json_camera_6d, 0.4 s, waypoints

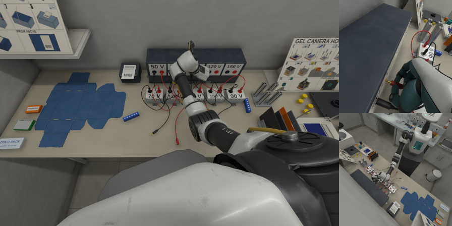R 169 -217 836, -9 12 99, 99 6 8, 0, tips 18 38 105, 18 57 108, 7 45 63, -10 43 56, -22 41 51. Base. Head -20 60. Camera 713, 0 -49 -87
{"arm": {"position": [0.169, -0.217, 0.836], "rotation": [0.047, -0.991, 0.124, 0.995, 0.057, 0.084], "gripper": 0.000, "thumb": [0.018, 0.038, 0.105], "index": [0.018, 0.057, 0.108], "middle": [0.007, 0.045, 0.063], "ring": [-0.010, 0.043, 0.056], "little": [-0.022, 0.041, 0.051]}, "base": [0.000, 0.000, 0.000], "head": [-0.350, 1.051]}

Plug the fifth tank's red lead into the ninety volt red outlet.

{"arm": {"position": [0.169, -0.220, 0.838], "rotation": [0.054, -0.991, 0.123, 0.995, 0.064, 0.081], "gripper": 0.000, "thumb": [0.023, 0.066, 0.082], "index": [0.026, 0.027, 0.082], "middle": [0.007, 0.045, 0.063], "ring": [-0.010, 0.043, 0.055], "little": [-0.021, 0.041, 0.051]}, "base": [0.000, 0.000, 0.000], "head": [-0.350, 1.051]}
